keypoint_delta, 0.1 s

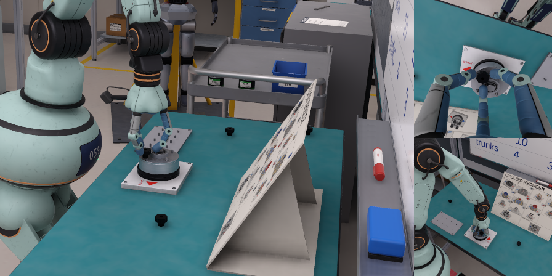R -115 571 1483, 0 100 0, 46 0 89, 30, tips 0 -23 147, 20 11 146, -20 12 146. Base. Camera 656, 2 34 94, 100 -5 0

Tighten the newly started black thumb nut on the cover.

R500501500525500490475500510t500500500i501500500m500500500 B500500500
